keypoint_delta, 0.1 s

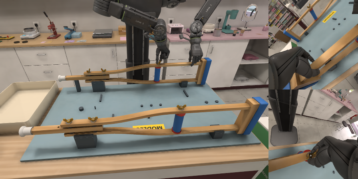R 141 356 835, -22 95 -23, 65 32 69, 8, tips 11 25 104, 13 54 105, 5 37 62, -8 34 56, -17 33 50. L 343 376 849, -2 98 21, -7 -21 98, 11, tips 12 -22 105, 13 -56 106, 6 -37 59, -8 -35 53, -18 -33 48. Base. Camera 551, -1 55 83, 100 1 0

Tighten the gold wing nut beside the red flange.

R509499486481503537486500516t503501500i500499500m499500500r500500500l500500499 L500500500501503489500498511t500494499i501507498m500500498r500500498l501499499 B500500500
